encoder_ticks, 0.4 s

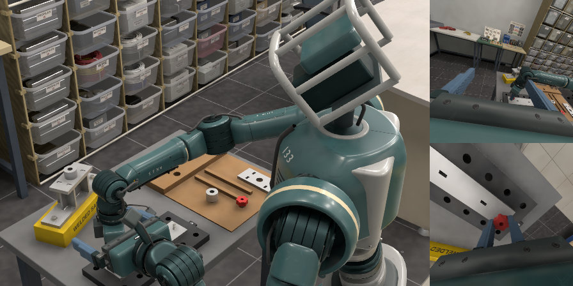R joints 74 -9 -83 52 -108 87 -149, 510 88 63, 1 0 -100, -48 88 0, 28. L joints 7 34 43 139 -100 81 -5, 395 318 363, 87 -46 -18, -46 -89 3, 110. Torso joints 419. Base. Camera -78 1122 1124, 27 -80 -54, -95 -31 0
2894,1947,1098,2636,820,3040,354,28,2132,2432,2542,3635,912,2967,1987,110,419,0,0,2048

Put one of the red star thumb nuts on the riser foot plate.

2892,1947,1097,2634,819,3036,353,0,2132,2432,2542,3635,912,2967,1988,110,419,0,0,2048
